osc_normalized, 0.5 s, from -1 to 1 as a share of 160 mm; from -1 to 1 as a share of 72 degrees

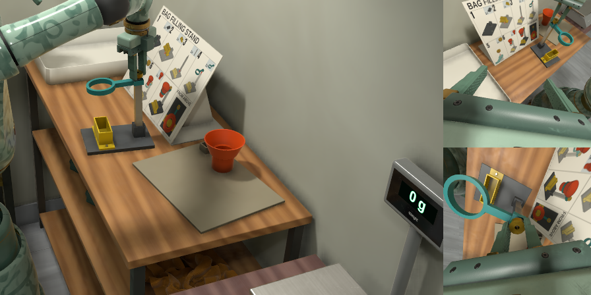R 490 74 210, 3 0 -100, 79 62 2, 27. L 308 448 308, 59 -50 -63, -67 -74 -4, 110. Camera 103 -1533 1003, 32 79 -52, 94 -33 8

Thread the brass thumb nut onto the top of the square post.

[0.005, -0.004, 0.000, -0.005, 0.001, 0.182, 0.24, 0.000, 0.000, 0.000, 0.000, 0.000, 0.000, -1.00]
